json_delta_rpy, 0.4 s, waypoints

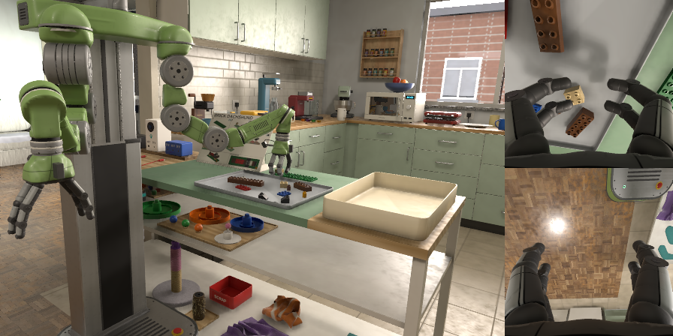R 353 -394 113, 0 0 -100, 0 100 0, 126, tips 18 -74 147, 18 74 147, -18 74 147, -18 -74 147. L 312 561 48, -3 -1 -100, -22 97 0, 47, tips 18 32 131, 18 -31 130, -18 -31 130, -18 31 130. Base. Camera 1162 -743 407, -59 78 -21, 79 61 3

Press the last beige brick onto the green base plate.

{"right": {"position": {"x": -0.8, "y": -0.4, "z": -0.3}, "rotation": {"roll": 0.0, "pitch": -0.1, "yaw": 0.0}}, "left": {"position": {"x": 21.8, "y": -29.3, "z": -4.1}, "rotation": {"roll": -0.4, "pitch": 0.9, "yaw": 18.8}, "thumb": {"thumb_x": 0.0, "thumb_y": 0.0, "thumb_z": -0.1}, "index": {"index_x": 0.0, "index_y": -0.1, "index_z": -0.1}, "middle": {"middle_x": 0.0, "middle_y": -0.2, "middle_z": 0.1}, "ring": {"ring_x": 0.0, "ring_y": 0.2, "ring_z": 0.1}}, "base": {"forward": -0.1, "left": -0.2, "turn_left": 0.0}}
